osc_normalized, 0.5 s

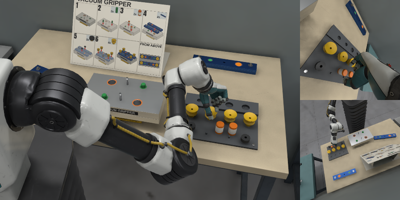R 392 -559 93, -33 -28 -90, 89 -42 -20, 27, tips 15 18 125, 15 75 125, 6 43 74, -10 40 66, -21 39 59. Base. Camera -467 -394 938, 73 5 -68, 6 -100 -1

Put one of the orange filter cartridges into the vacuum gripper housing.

[-0.075, -0.375, -0.090, -0.193, -0.182, -0.374, 0.44, 0.000, 0.000, 0.000, 0.000, 0.000, 0.000, 0.000, 0.000, 0.000, 0.000, 0.000, 0.000, 0.000, 0.000, 0.000, 0.000, 0.000, 0.000]
